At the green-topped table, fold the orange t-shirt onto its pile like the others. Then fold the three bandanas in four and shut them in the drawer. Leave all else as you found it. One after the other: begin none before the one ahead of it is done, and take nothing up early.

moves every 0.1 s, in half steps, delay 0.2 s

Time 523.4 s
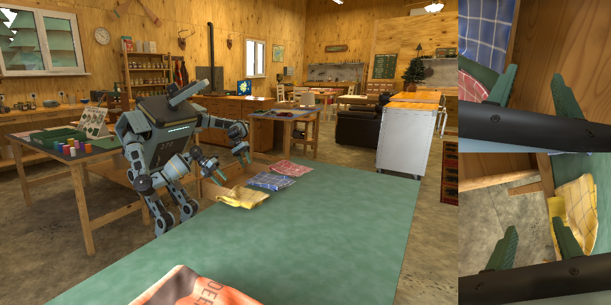C517 R495637572567564462551424461047e395636567 L529632621534578448438560550047e525594725

R571508538498502501497 L537522474481506491500
R570506535498502501500 L537522474481508491500
R564506534 L535520475481508491500
R540504522500502500500 L520514486489504495500
L505504495
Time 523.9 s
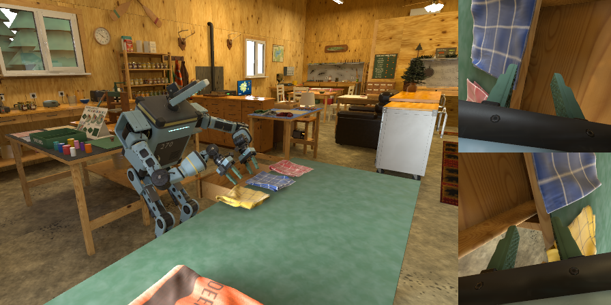C517 R515639582565564459551423461044e413632578 L539638614535565432447573542047e523601728

hold
hold
R508502494 L508500494
R515504489 L515500487
R518502486 L520502486
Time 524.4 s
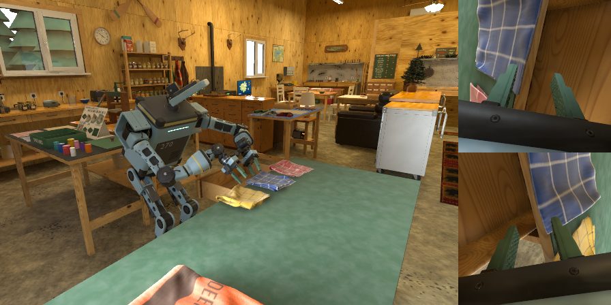C517 R520639585564564458551423460044e418631582 L542640612536560429449576539047e523603728

R518502486500498500500 L519502488500500498500
R518502486 L517502488
R518502486 L518500486
R518494486 L520494484
R520486486500500500496 L520486484500500500493
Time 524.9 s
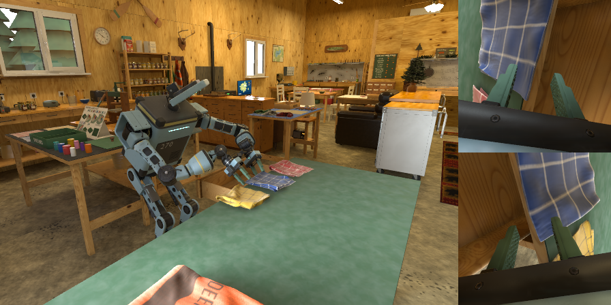C517 R525640581565564459551424461044e420629582 L546640609536560429449577540047e523602724

R515480489 L513482489
R505480495500500500490 L505480495500500500487
R503484497 L504482499
R503492497500500500485 L504490499500500500485e503490497
R502502499 L504502499e502492499
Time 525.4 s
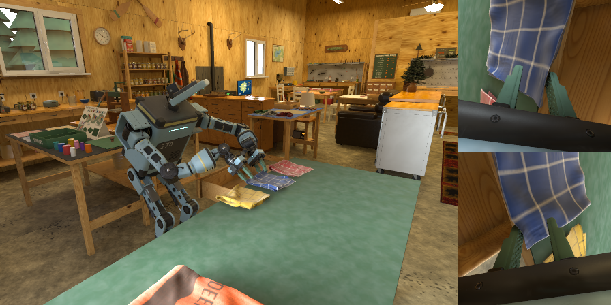C517 R529637578564564459551424460030e423625582 L550636605536560429449577540030e524600721

R500508500500500500484 L500508500500500500484
R495510503 L495510503
R493510504 L493510504
hold
hold
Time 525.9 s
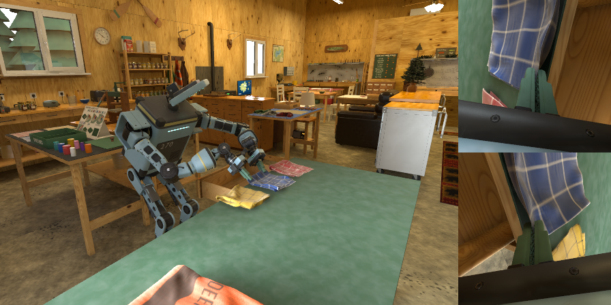C517 R529637578565564459551424461002e422626582 L550637606536560429450577540002e524600721

R500502500500500500500
hold
L500502500
hold
hold
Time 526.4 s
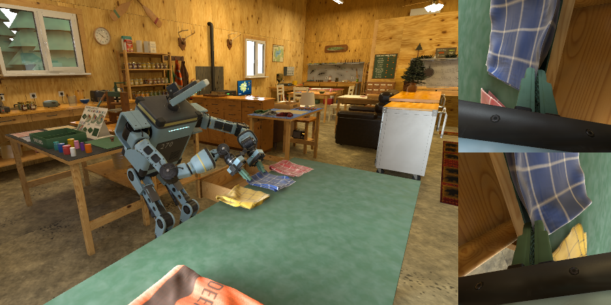C517 R528637578565564459551423461002e422626582 L550637606536560429450577539003e524600721

hold
R491502510 L491502510
R483502519 L481504520
R478502523 L478504523
R478502523 L478502523
R480502522 L478504522
R480504522 L480506522
